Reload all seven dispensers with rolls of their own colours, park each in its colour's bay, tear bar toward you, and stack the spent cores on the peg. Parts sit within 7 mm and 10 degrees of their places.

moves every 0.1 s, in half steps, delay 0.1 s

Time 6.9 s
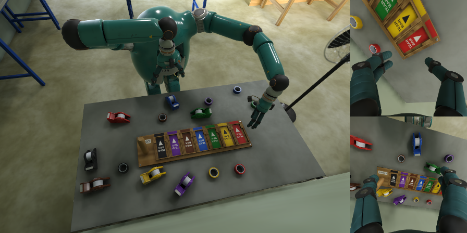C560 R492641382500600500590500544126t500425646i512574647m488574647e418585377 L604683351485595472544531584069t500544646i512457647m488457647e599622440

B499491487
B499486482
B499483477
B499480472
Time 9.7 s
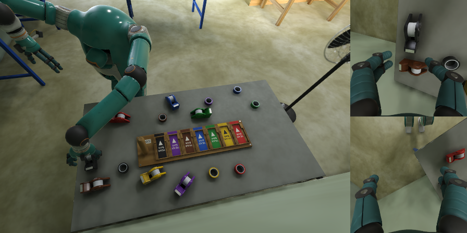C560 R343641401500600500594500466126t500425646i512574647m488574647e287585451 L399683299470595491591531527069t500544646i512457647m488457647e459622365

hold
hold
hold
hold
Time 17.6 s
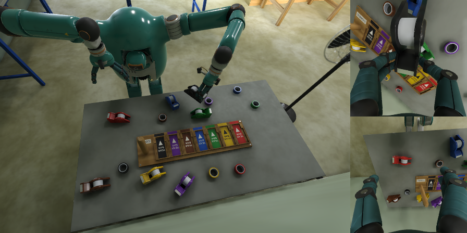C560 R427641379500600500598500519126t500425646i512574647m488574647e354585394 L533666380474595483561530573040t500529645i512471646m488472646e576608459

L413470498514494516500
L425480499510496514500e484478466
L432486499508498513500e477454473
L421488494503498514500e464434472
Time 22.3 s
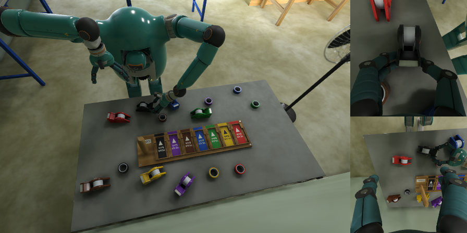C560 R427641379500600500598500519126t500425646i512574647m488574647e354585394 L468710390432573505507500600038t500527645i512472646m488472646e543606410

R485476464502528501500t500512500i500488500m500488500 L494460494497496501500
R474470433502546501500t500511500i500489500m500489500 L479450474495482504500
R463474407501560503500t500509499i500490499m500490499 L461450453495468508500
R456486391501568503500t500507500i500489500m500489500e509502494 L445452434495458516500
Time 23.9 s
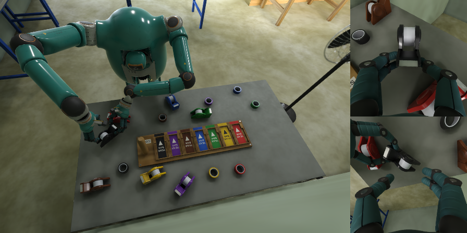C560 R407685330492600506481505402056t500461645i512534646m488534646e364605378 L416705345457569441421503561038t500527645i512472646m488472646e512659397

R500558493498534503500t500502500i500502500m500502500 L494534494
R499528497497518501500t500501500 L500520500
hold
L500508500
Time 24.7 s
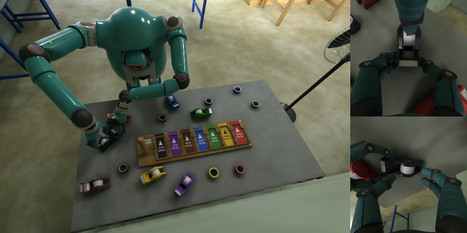C560 R407696329492599506460502408054t500464645i512535646m488535646e366609377 L415710343459573445419500559038t500527645i512472646m488472646e510661397

R498540499e510516492
R498546499
R498542499500498500500
R498534499
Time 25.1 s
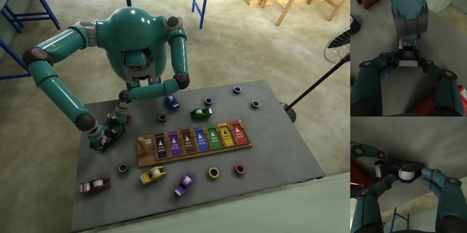C560 R406706329491599506460502408054t500464645i512535646m488535646e367614375 L415710343459573445419500559038t500527645i512472646m488472646e510661397

R495520490
R488512482t500504500i500496500m500496500
R485510479t500505500i500495500m500495500
R484514477t500501500
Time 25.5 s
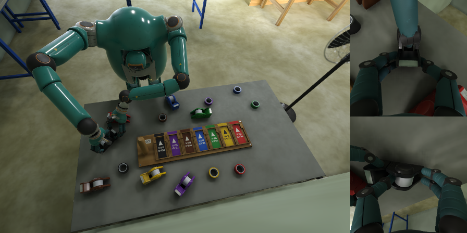C560 R405710327492599506461503408054t500463646i512533646m488533646e368617374 L415710343459573445419500559038t500527645i512472646m488472646e510661397

R481518478t500501500i500495500m500495500
R484518480i500495500m500495500
R488516482t500505499i500498500m500498500
R488510485t500508498i500498499m500498499
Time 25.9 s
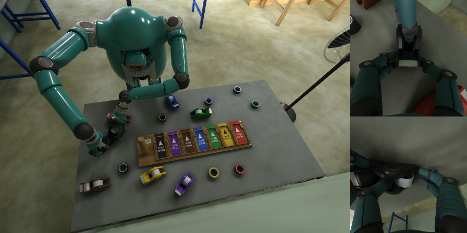C560 R401713322491599506461503408048t500463646i512528646m488528646e369622373 L415710343459573445419500559038t500527645i512472646m488472646e510661397

R492504490t500510498i500497499m500497499
R498498496t500508499i500495499m500495499
R497486493t500507499i500495499m500495499
R494470487t500507499i500494499m500493499
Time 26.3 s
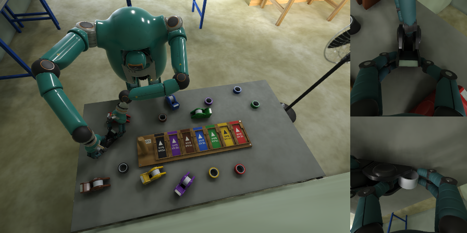C560 R400714321491599506461502408037t500471644i512524645m488526646e368622373 L415710343459573445419500559038t500527645i512472646m488472646e510661397

R491450485t500508499m500491499e501474503
R492436487t500508498i500495499m500490498e498464506
R492438490t500505499i500498500m500490498
R495452492t500501500i500502501m500494499
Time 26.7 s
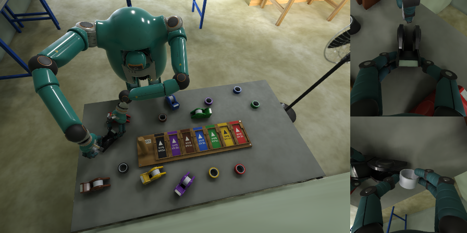C560 R399704318491599506461502408033t500473644i512519645m488527647e368617374 L415710343459573445419500559038t500527645i512472646m488472646e510661397

R498474496m500495499
Rt500501500i500504501
R498500499t500501500
hold
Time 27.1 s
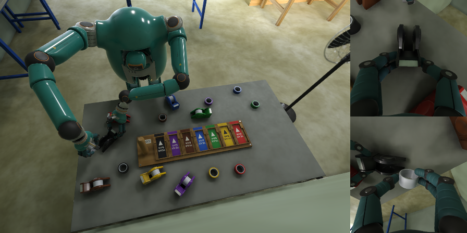C560 R398697317491599506461502408035t500472645i512521646m488527647e368615375 L415710343459573445419500559038t500527645i512472646m488472646e510661397

Rt500502500m500495499
hold
R503490499499500497500
R504472500499496490500
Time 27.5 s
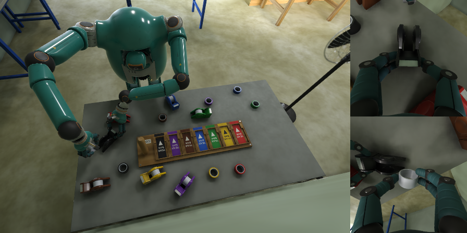C560 R398697317491599506461502408036t500471645i512522646m488526646e368615375 L415710343459573445419500559038t500527645i512472646m488472646e510661397

R507444500498492477500
R512416500496488466500
R514396500494486458500e443466532
R516386501492484454500e445470533
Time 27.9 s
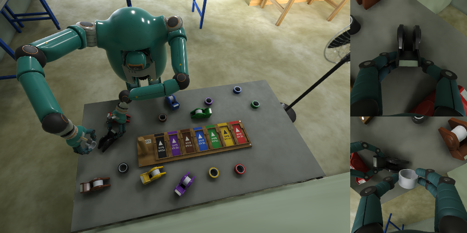C560 R401683317511599504468507405036t500471645i512522646m488526646e360611378 L415710343459573445419500559038t500527645i512472646m488472646e510661397

R523386501488484452500e447482530
R532392502488484449500e455492526
R551406502485482445500e465502518
R574422500482484443500e473516509
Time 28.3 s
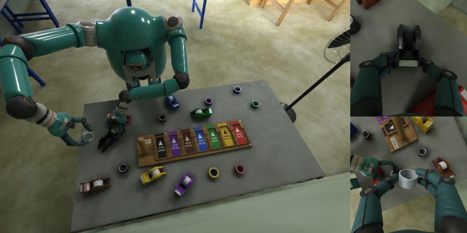C560 R410656317551586498485506401036t500471645i512522646m488526646e347606385 L415710343459573445419500559038t500527645i512472646m488472646e510661397

R593448501484486444500e481542497
R604474501482486448500e488566485
R612494501481488452500e498586477
R614500500481492452500e509598475
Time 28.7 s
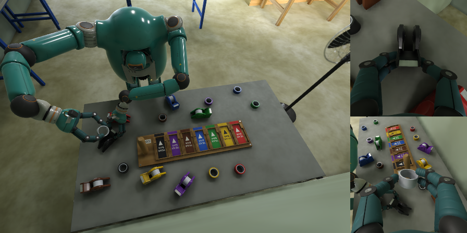C560 R433648317580560495496496400036t500471645i512522646m488526646e345619382 L415710343459573445419500559038t500527645i512472646m488472646e510661397

R612510501481494452500e521606475
R604524501480494454500e532608480
R588534500482496462500e536608485
R560530499487500472500e530588494
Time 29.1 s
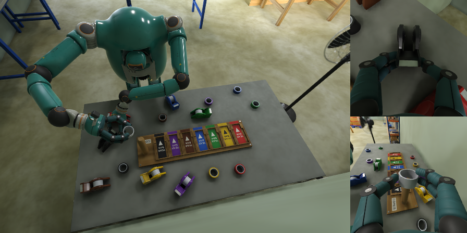C560 R456651318595530493498483402036t500471645i512522646m488526646e352641378 L415710343459573445419500559038t500527645i512472646m488472646e510661397

R532522499494500484500
R512506500
hold
R500504500500500500500
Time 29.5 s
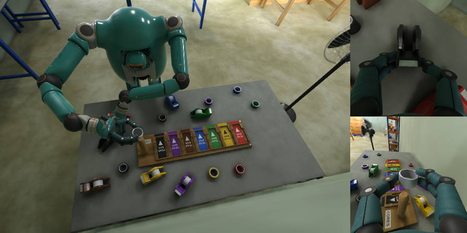C560 R460654318597522492496480402036t500471645i512522646m488526646e354648378 L415710343459573445419500559038t500527645i512472646m488472646e510661397

hold
hold
R500522500
R500544500501500498500
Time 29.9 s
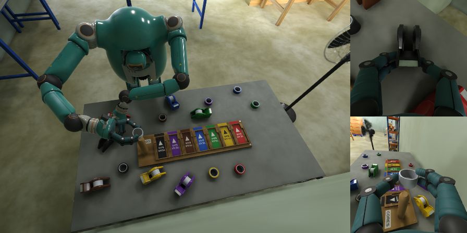C560 R460656318597522492496480402036t500471645i512522646m488526646e354649378 L415710343459573445419500559038t500527645i512472646m488472646e510661397

R498556499
R498558499
R500556500
R498550499
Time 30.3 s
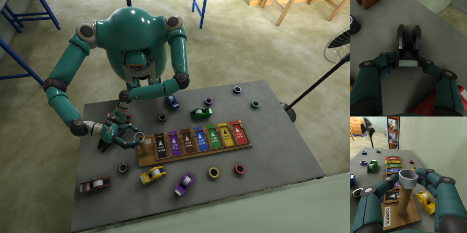C560 R460667318597522492496480402036t500471645i512522646m488526646e355656379 L415710343459573445419500559038t500527645i512472646m488472646e510661397

R498546499
R501548498502500501500e505518503
R501562498502500508500e507510500
R501576498501500517500
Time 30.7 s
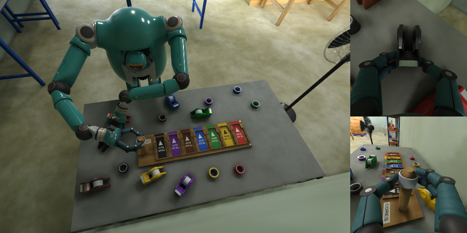C560 R460678318597523492496481402037t500471645i512523646m488526646e356662380 L415710343459573445419500559038t500527645i512472646m488472646e510661397

R503588499502500523500t500503499i500497500m500497500
R503598499503500528500
R503602499503500528500
R503596499503500525500i500498500e529504492
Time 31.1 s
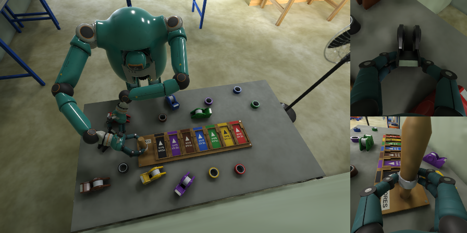C560 R460700318591542493501482402037t500471645i512524646m488526647e361664379 L415710343459573445419500559038t500527645i512472646m488472646e510661397

R503578499501500517500t500501500i500499500m500499500e524506496
R501550498501502510500t500499500i500501500m500501500
R500528500t500498500i500503500m500502500
Rt500496500i500504500m500504500
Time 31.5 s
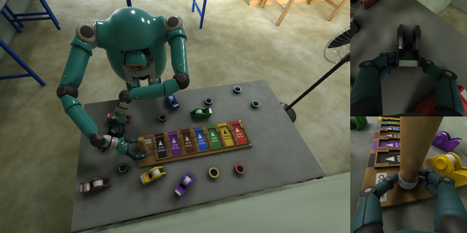C560 R461713318586550493502483401038t500470645i512524647m488527647e365665379 L415710343459573445419500559038t500527645i512472646m488472646e510661397

Rt500495500i500505500m500505500
Rt500495500i500509500m500507500
hold
hold
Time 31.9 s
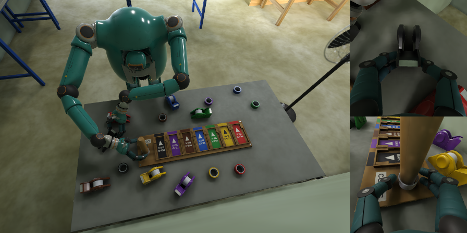C560 R461713318586550493501483401050t500465645i512531647m488533647e365666379 L415710343459573445419500559038t500527645i512472646m488472646e510661397

R481494500
R461486501499498502500
R446476498494498506500
R444464490486496510500t500496500i500504500m500504499
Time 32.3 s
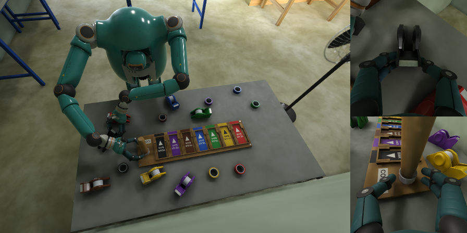C560 R455711318586551493502482402053t500464645i512534647m488535647e362665380 L415710343459573445419500559038t500527645i512472646m488472646e510661397

R461440468471490522500t500493500i500508500m500507499
R485418450457484537500i500507500
R497404438449478546500e533392467
R498404434446474551500m500502500e550394471
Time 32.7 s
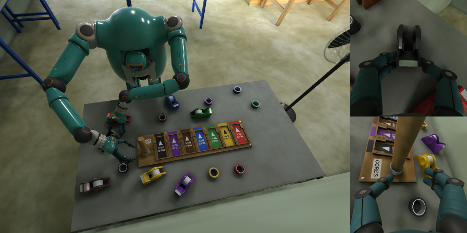C560 R448694308573567484521456413066t500458645i512541647m488541646e359646375 L415710343459573445419500559038t500527645i512472646m488472646e510661397

R494414436448470554500e560406477
R491428444449468560500
R488456459453466562500
R485484476454464563500
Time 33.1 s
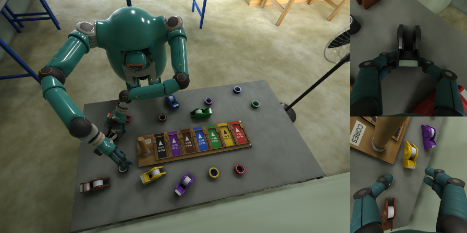C560 R445679296545584469562446443067t500457645i512542647m488542646e372628372 L415710343459573445419500559038t500527645i512472646m488472646e510661397

R478520493459462567500
R475546510465462568500e519474500
R473572523471464567500
R472584532477466561500
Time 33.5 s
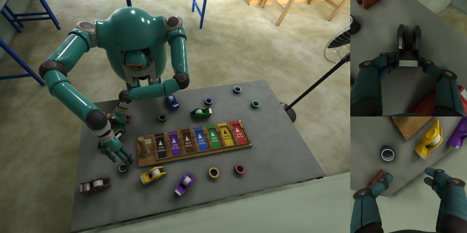C560 R440685296516588455592470474067t500457645i512542647m488542646e376624372 L415710343459573445419500559038t500527645i512472646m488472646e510661397

R477574528486474548500
R485550519491484532500
R493524510495492516500
R496508502500498504500
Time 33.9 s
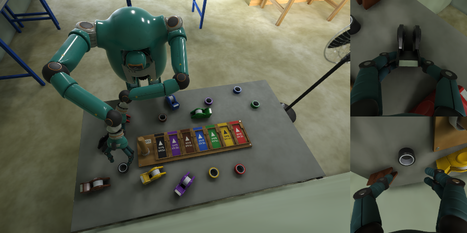C560 R435699301497585447600500493067t500457645i512542647m488542646e378625371 L415710343459573445419500559038t500527645i512472646m488472646e510661397

hold
R500502500
hold
hold
R500520496
